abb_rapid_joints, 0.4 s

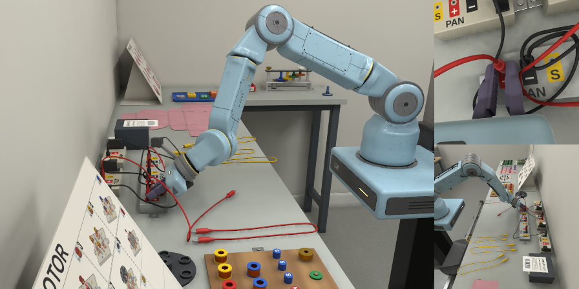R joints 4 59 24 101 44 -45 154, 723 116 44, 80 0 -60, 0 -100 0, 11. Torso joints 529. Base. Camera 711 1104 511, -14 -93 -33, -99 14 2
MoveAbsJ [4.0,58.6,24.5,100.8,43.9,-44.8,153.9], vmax, fine, tool0;
g_MoveTo 10.6;
Set_torso [529.3];
Set_base [0.0,0.0,0.0];

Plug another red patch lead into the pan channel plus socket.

MoveAbsJ [3.4,58.6,23.9,100.4,44.8,-43.5,152.8], vmax, fine, tool0;
g_MoveTo 25.6;
Set_base [0.0,0.1,0.0];
